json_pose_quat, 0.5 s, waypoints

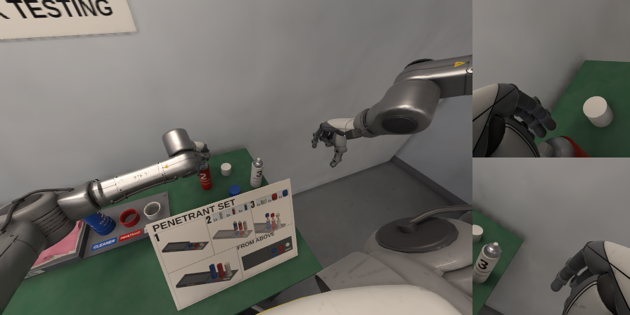R 394 -431 321, 0 0 -100, 99 -12 0, 48, tips 11 7 134, 16 95 136, 7 47 80, -11 43 71. L 653 -88 149, -1 0 -100, -86 51 1, 72, tips 11 -7 134, 25 -95 135, 7 -95 136, -11 -96 131. Base. Head -22 44. Camera 131 -34 685, 67 -27 -70, -37 -93 0
{"right": {"position": [0.394, -0.431, 0.321], "rotation": [0.002, 0.749, 0.663, 0.001], "gripper": 0.048, "thumb": [0.011, 0.007, 0.134], "index": [0.016, 0.095, 0.136], "middle": [0.007, 0.047, 0.080], "ring": [-0.011, 0.043, 0.071]}, "left": {"position": [0.653, -0.088, 0.149], "rotation": [0.001, 0.497, -0.868, -0.003], "gripper": 0.072, "thumb": [0.011, -0.007, 0.134], "index": [0.025, -0.095, 0.135], "middle": [0.007, -0.095, 0.136], "ring": [-0.011, -0.096, 0.131]}, "base": [0.000, 0.000, 0.000], "head": [-0.383, 0.768]}

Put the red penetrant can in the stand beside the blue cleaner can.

{"right": {"position": [0.394, -0.430, 0.321], "thumb": [0.012, 0.007, 0.134]}, "left": {"position": [0.653, -0.087, 0.122], "rotation": [0.000, 0.497, -0.868, -0.001], "gripper": 0.055, "thumb": [0.012, -0.021, 0.133], "index": [0.025, -0.084, 0.135], "middle": [0.007, -0.087, 0.135], "ring": [-0.011, -0.090, 0.131]}}
